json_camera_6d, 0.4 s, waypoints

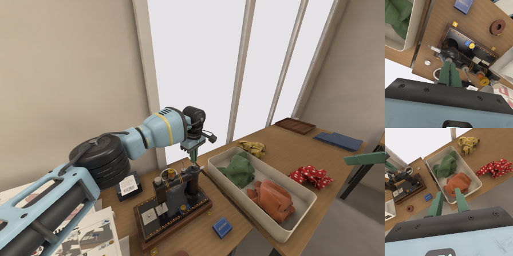R 415 79 322, -16 36 92, 97 -9 21, 30. L 6 142 583, 1 89 45, -67 34 -66, 4. Base. Camera 1463, 0 -89 -45
{"right": {"position": [0.415, 0.079, 0.322], "rotation": [-0.159, -0.929, 0.333, 0.974, -0.093, 0.207], "gripper": 0.030}, "left": {"position": [0.006, 0.142, 0.583], "rotation": [0.739, 0.297, -0.604, -0.673, 0.337, -0.658], "gripper": 0.004}, "base": [0.000, 0.000, 0.000]}

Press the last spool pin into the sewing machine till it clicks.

{"right": {"position": [0.415, 0.077, 0.321], "rotation": [-0.159, -0.932, 0.326, 0.974, -0.094, 0.208], "gripper": 0.030}, "left": {"position": [0.006, 0.140, 0.582], "rotation": [0.743, 0.299, -0.598, -0.669, 0.339, -0.661], "gripper": 0.000}, "base": [0.000, 0.000, 0.000]}
